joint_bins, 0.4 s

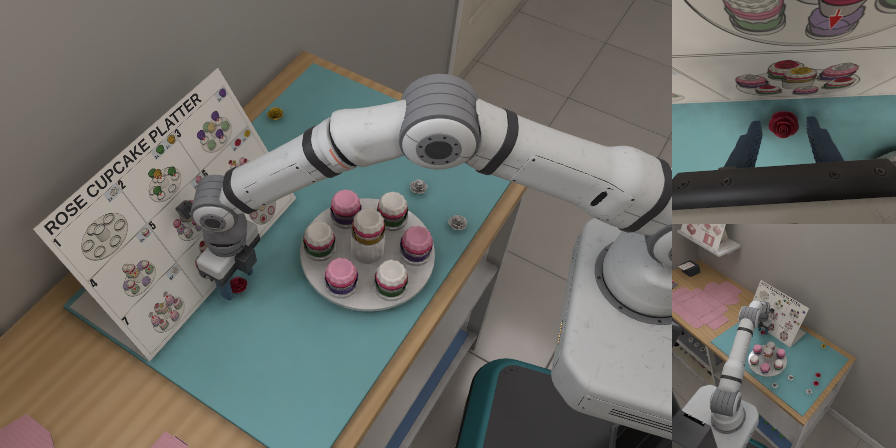R joints -14 61 67 -1 53 26, 722 160 33, 0 -1 -100, -21 -98 1, 50. Torso joints 580. Camera 325 736 1096, 20 -56 -80, -95 -32 -1

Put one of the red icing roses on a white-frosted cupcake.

128 129 128 128 127 128 62 128
